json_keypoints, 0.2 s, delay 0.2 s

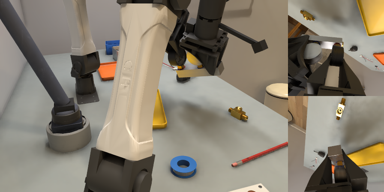R 392 20 129, 6 39 -92, -73 -61 -31, 32. L 315 97 155, 65 19 -73, -47 86 -19, 27. Camera 39 -570 351, 23 88 -41, 96 -27 -4
{"right": {"points": [385.3, -26.7, 239.6, 411.3, 36.0, 137.3, 373.5, 4.4, 121.4]}, "left": {"points": [236.3, 73.3, 243.4, 303.7, 116.6, 151.1, 325.5, 76.4, 159.8]}}

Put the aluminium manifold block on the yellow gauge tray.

{"right": {"points": [385.4, -27.5, 239.1, 407.0, 32.7, 135.4, 376.2, 7.4, 122.8]}, "left": {"points": [230.6, 103.8, 241.4, 317.0, 114.2, 156.8, 311.3, 78.2, 154.4]}}
